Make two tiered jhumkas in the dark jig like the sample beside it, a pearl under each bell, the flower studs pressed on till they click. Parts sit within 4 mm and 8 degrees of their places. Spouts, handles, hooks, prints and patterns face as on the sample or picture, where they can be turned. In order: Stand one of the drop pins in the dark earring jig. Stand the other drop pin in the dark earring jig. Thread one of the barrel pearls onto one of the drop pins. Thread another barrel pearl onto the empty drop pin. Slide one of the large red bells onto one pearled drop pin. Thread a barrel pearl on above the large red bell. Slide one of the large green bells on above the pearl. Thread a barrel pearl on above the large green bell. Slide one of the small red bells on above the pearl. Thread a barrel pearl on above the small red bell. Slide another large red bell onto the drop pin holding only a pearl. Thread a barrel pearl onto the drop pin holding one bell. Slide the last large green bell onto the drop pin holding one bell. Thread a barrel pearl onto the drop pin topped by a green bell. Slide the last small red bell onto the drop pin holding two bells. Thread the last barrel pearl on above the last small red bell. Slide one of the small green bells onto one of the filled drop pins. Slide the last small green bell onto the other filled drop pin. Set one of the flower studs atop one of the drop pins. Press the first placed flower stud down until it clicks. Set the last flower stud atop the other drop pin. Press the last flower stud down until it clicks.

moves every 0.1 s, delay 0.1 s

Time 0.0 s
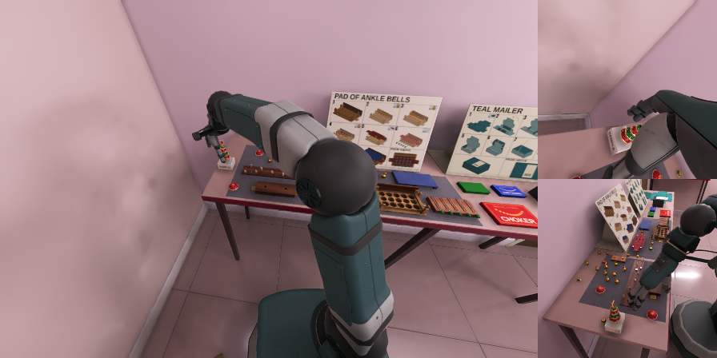C546 R452598385499600500443500582096t515488623i521606624m504606625e522538291

hold
Rm500498500
Ri498500500m500481499
Ri496500500m500456485
Ri495500500m501444462
Ri496500500m502457456
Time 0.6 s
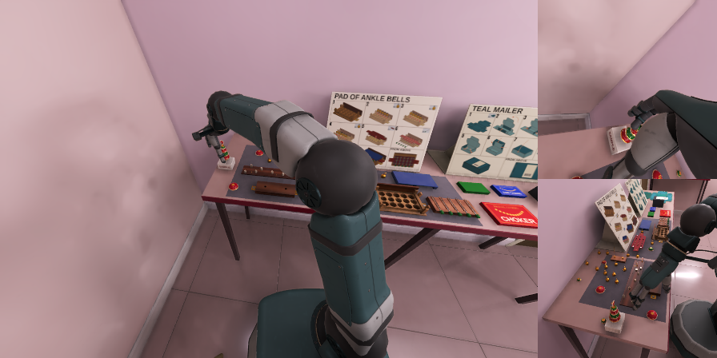C546 R452598385499600500443500582087t515488623i519605624m504575619e522538291

Rm502480467
hold
Rm501498493
Rm500500495
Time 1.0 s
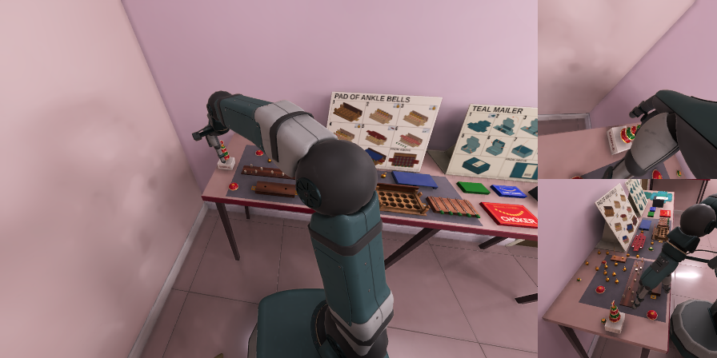C546 R452598385499600500443500582072t515488623i516605624m506543578e522538291

R506504499500501500500
R515510497500502500500t500501501i500498501
R530510494500504500500t500512502i500484500
R544503491500506500500
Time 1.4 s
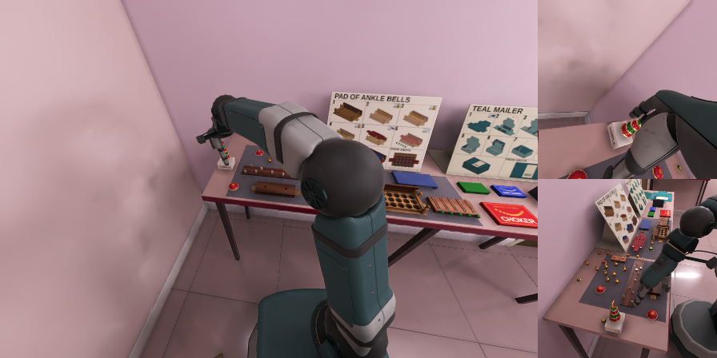C546 R458601384499600500446500584068t515489623i516601625m506544574e525536288

R554498489500508500500t500514501
R556497489500508500500i500489486
R557498490500509500500i500488483
R557498490500509499500t500501497i501490485
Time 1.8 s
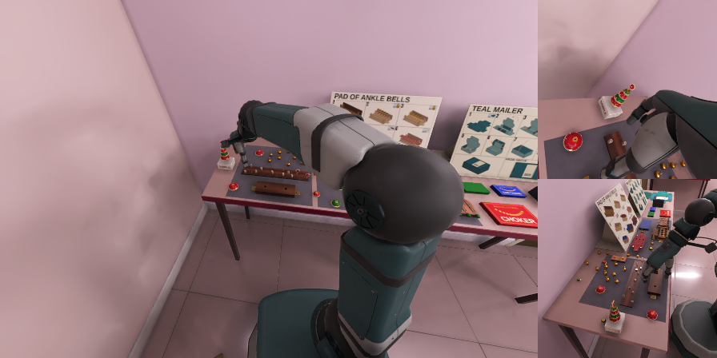C546 R480600379499600500457499590043t515504625i516580614m506544574e535531276

R557497490499510499500t500505493i501491494
R557497490499511499500t500510485i501490499
R558497490500511499500t500511484i501488500
R559497490500512499500t501510487i502488500
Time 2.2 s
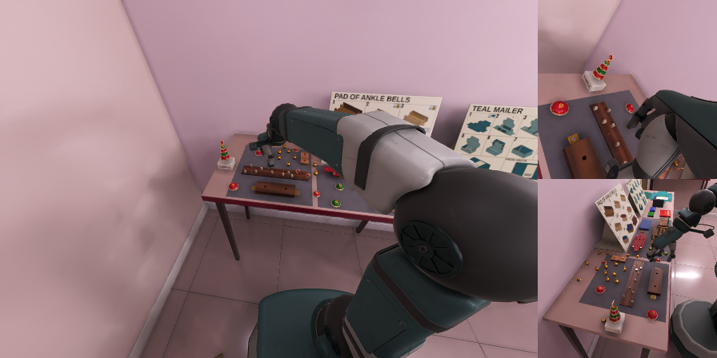C546 R503599374499600501471499596027t516514612i517568608m506544574e542529265

R559497490499512499500t501509494i501495500
R559498491499513499500t501510498i500495500
R559498491500513499500t501511500i500498500
R559497490500514499500t501509500
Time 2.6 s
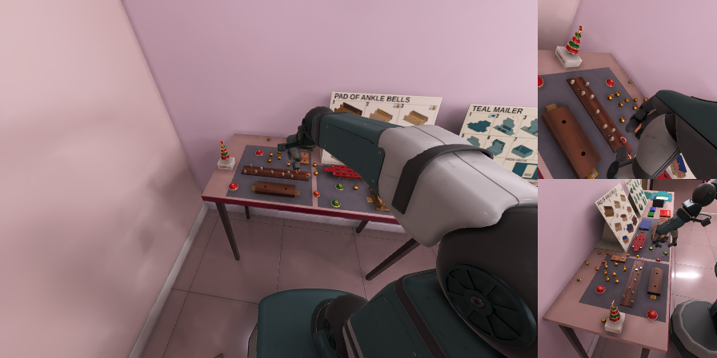C546 R527598370499600500489500599012t517525607i518561608m506544574e544529255

R554499491500513499500t501506500
R545504493499511499500t500502498i501493497m500500499
R530507496499507499500t500501500i500499500m500500501
R516507498t500502500m500500501
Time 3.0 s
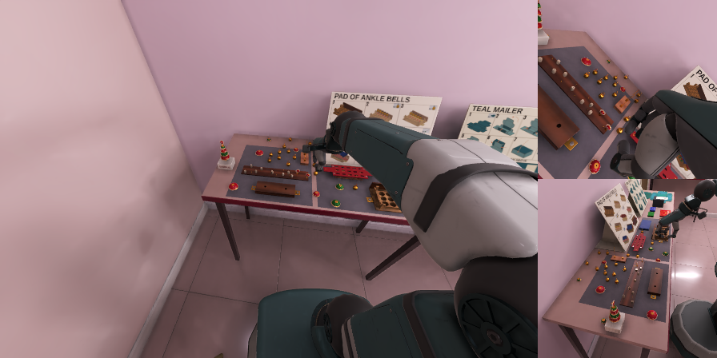C546 R544600366499600500504500600005t517531606i519557607m506544574e544529251

R507505500t500502500i500499500m500500501
Rt501509495i501492495m500500497
Rt500501500i500501500m500500499
Rt500500501
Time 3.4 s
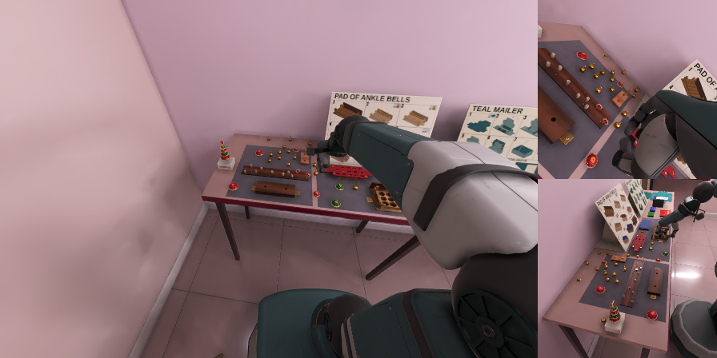C546 R545601366500600500505500600000t518537604i519554605m506543573e543529251

Rm500500502
R500505504501500500500m500500501
R500512512501499500500
R500514526502498499500
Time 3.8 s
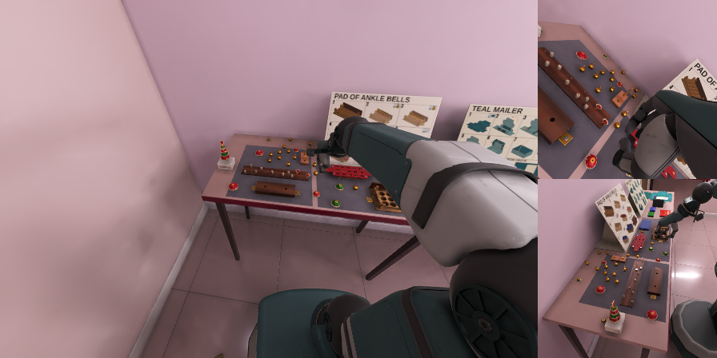C546 R545603369500600501504499600003t517534606i518560608m506543574e544529254

R500511541503496498500
R500508549503495497500
R500507551504495497500
R499506551504496497500
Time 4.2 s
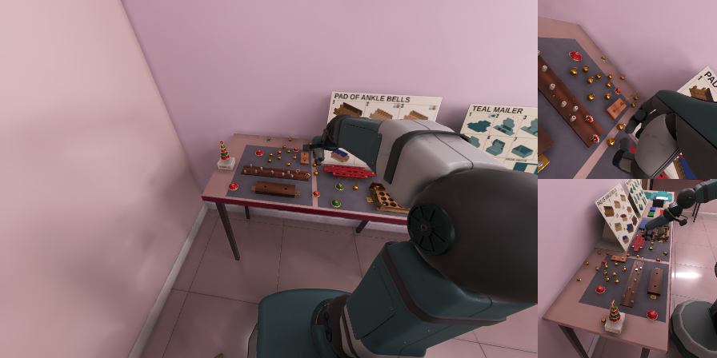C546 R546607385504600503499497600003t517534606i518560608m506543574e544529267

R499506552504496497500
R499506553505495496500
R500506552505495496500
R500508544504497497500
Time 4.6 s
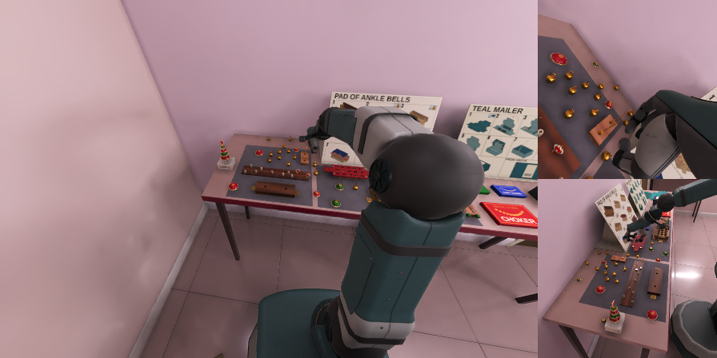C546 R546610410509599510491491599003t517534606i518560608m506543574e545535292

R500511534503498498500
R500510521503498499500
R500508509502499499500
R500504502
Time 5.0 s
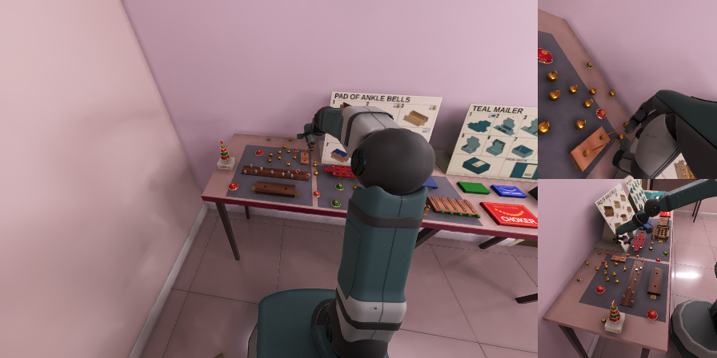C546 R546614420511599513489488599003t517534606i518560608m506543574e545539300

R500502500
hold
hold
R500501500
R499509501
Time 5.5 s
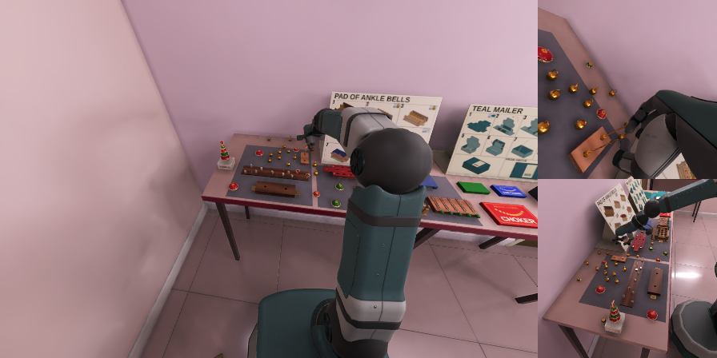C546 R546615420511599513489488599003t517534606i518560608m506543574e545539301

R499518501
R500524501
R500526500
R500523500
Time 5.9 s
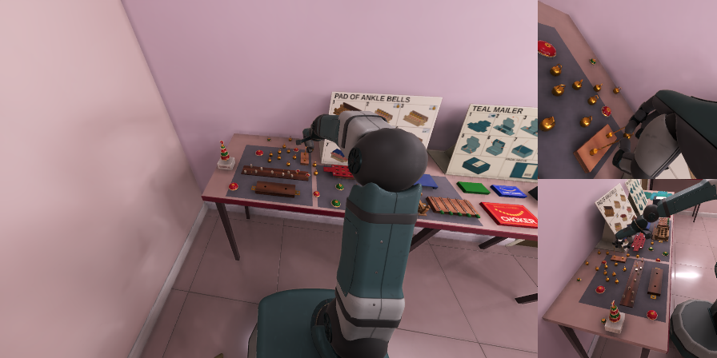C546 R545623420511599513489488599003t517534606i518560608m506543574e545541304

R500518500
R500512499
R500508500
R500504500
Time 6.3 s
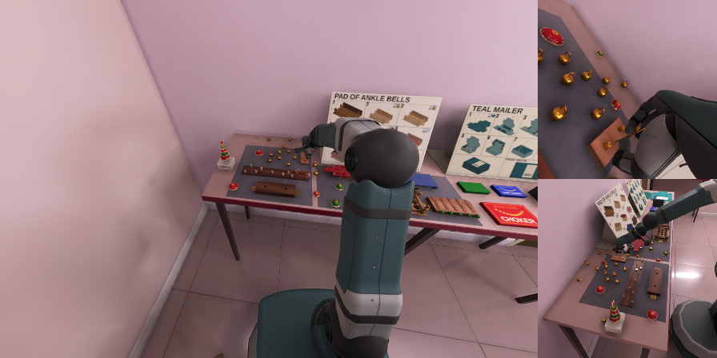C546 R545630420511599513489488599003t517534606i518560608m506543574e545543306

hold
hold
Rt500505500i500495500
hold
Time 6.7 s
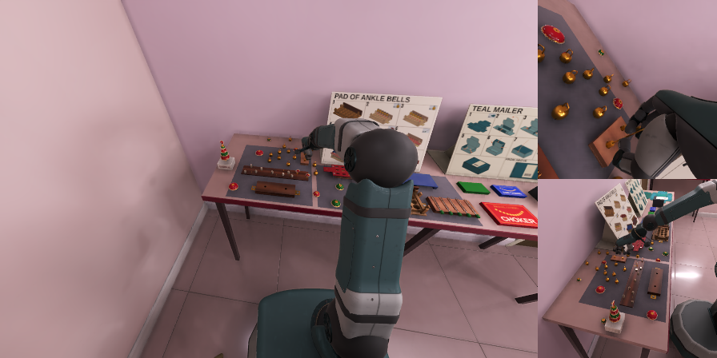C546 R545630420511599513489488599002t517535606i518559608m506543574e545543306

hold
Ri501495500
Rt500501500i501495500
Rt500501500
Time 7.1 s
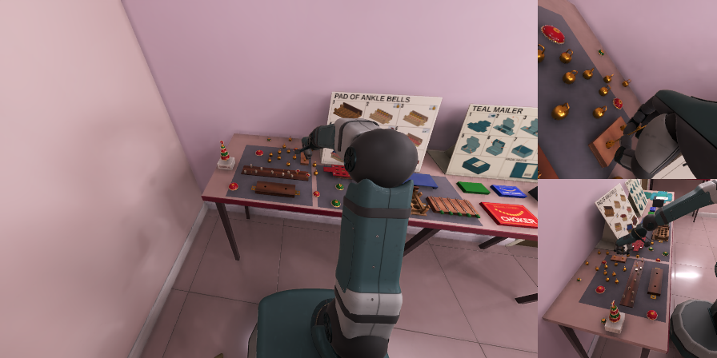C546 R545630420511599513489488599000t517539607i519553608m506543574e545543306

Rt500500499i500499499
Rm500500498
Rt501503498i500498498m500500497
Ri500498499m500500497
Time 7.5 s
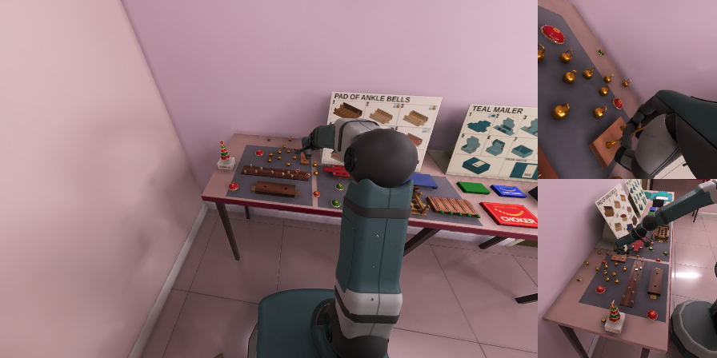C546 R545630420511599513489488599000t517538606i519553608m506544573e545543306

Rm500500497
Rm500500497
hold
hold
R500497500
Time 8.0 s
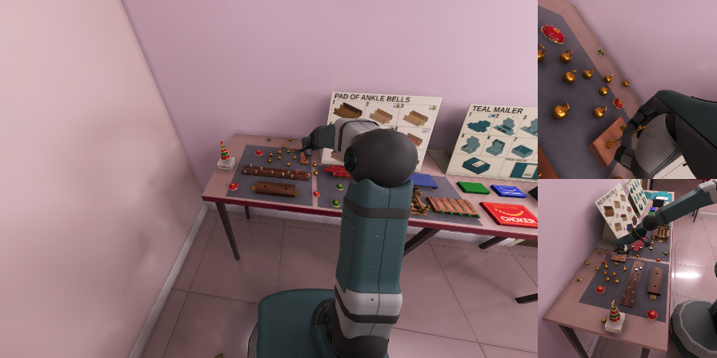C546 R545630420511599513489488599000t518539606i519552608m506544569e545543306

R500495500
R500493500
R500492500
R500489500
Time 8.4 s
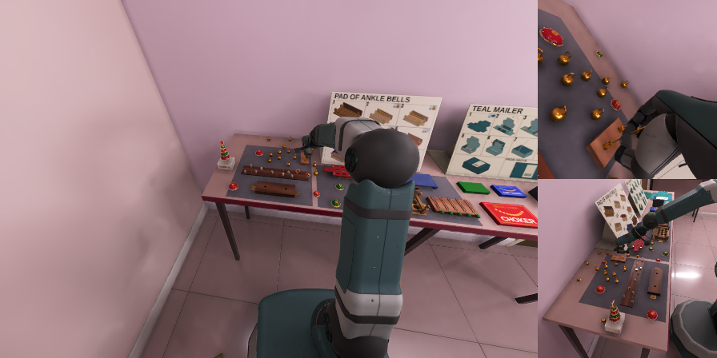C546 R545628420511599513489488599000t518539606i519552608m506544569e545542305

R500486500
R500478500
R498471498
R488469488500498500500
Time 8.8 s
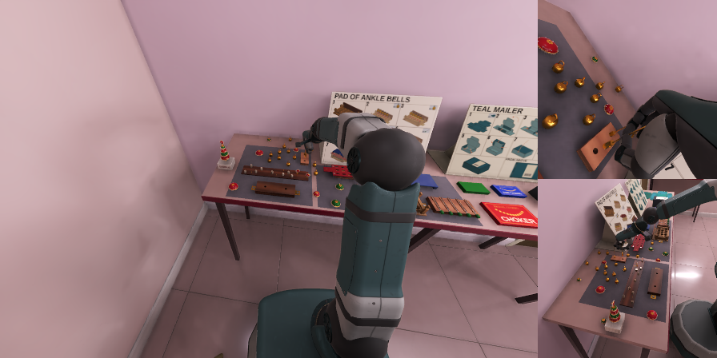C546 R545621420511599513488488599000t518539606i519552608m506544569e545541303

R476475477500496500500
R465488468500493500500
R459501463500492500500
R457507462499491500500t500501500
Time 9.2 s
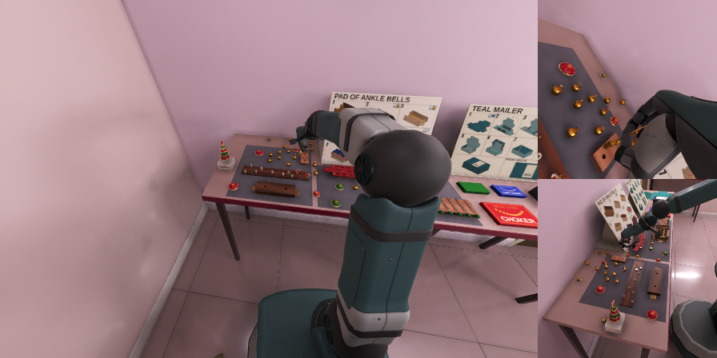C546 R532613408510598515480487597000t518539606i519552608m506544569e542534290

R456508461499491500500
R456509460499490500500
R455509460500490500500
R454508460500489501500
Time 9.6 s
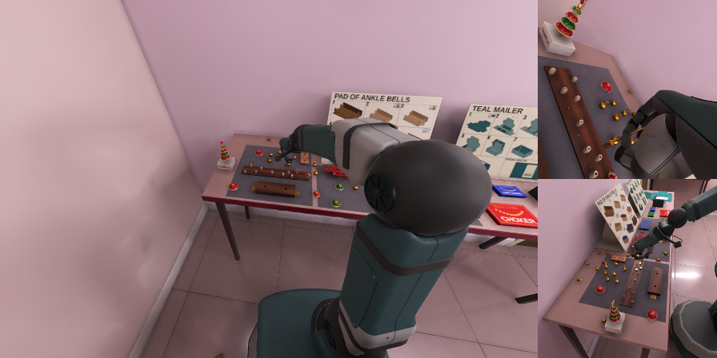C546 R514617391508598516466488593000t518539606i519552608m506544569e540531279

R456509462499489501500
R463513468499491500500
R472516476499493500500
R483514487
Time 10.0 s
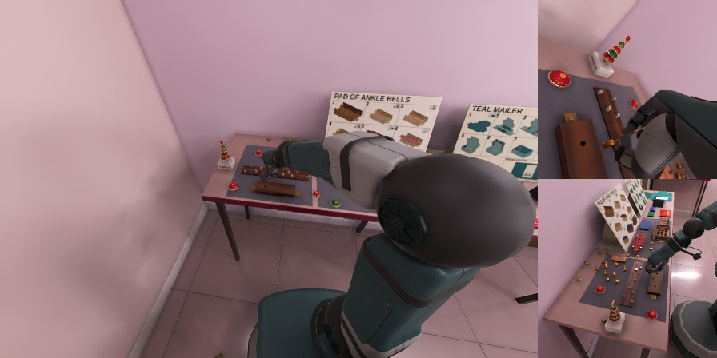C546 R500622378506598516454488588000t518539606i519552608m506544569e539530273

R492510495
R497506498500500500500
R498502499500500500500
hold
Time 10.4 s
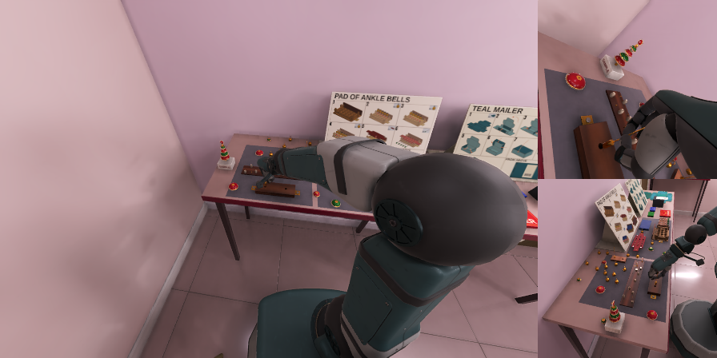C546 R498625376505599516453488587000t518539606i519552608m506544569e538530274

R500499500500500500500
R500500500
R500502500
R499503501
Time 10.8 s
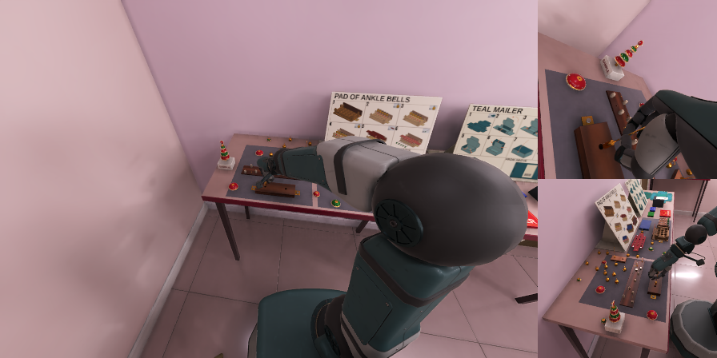C546 R498625376505599516453488587000t518539606i519552608m506544569e538530274

R499503501
R499503500
R500504500
R500504500
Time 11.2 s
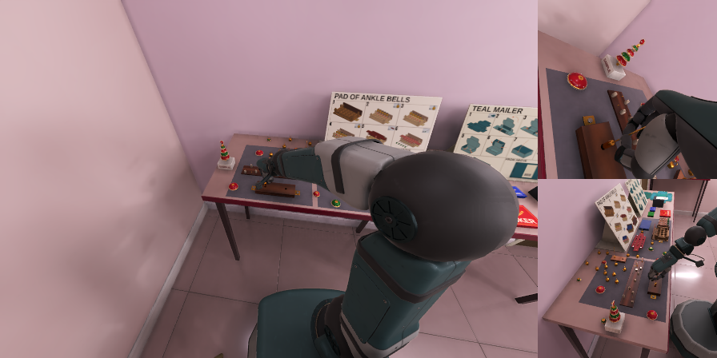C546 R497626377505599516453488587000t518539606i519552608m506544569e538530275

R500505500
R500505500
hold
hold
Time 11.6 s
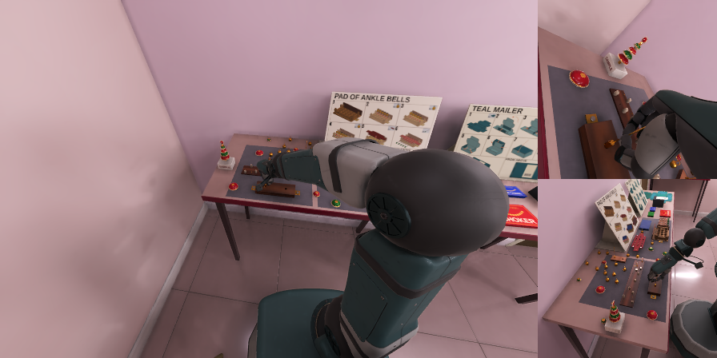C546 R497628377505599516453488587000t518539606i519552608m506544569e538530276

hold
R500503500
R500506500
Rt500501500i500499500
Rt500499500i500501500
